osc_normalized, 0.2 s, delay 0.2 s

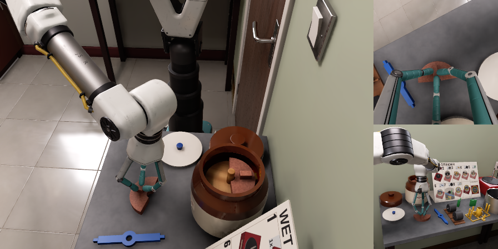R 563 14 41, 4 -19 -98, -68 72 -16, 9, tips 0 -13 198, 7 5 197, -9 7 197. Camera 949 233 703, -68 -16 -72, -22 98 -2

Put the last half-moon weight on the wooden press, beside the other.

[0.000, 0.000, 0.000, 0.000, 0.000, 0.000, 0.88, 0.000, -0.015, 0.003, 0.023, 0.006, -0.003, -0.016, 0.005, 0.002]
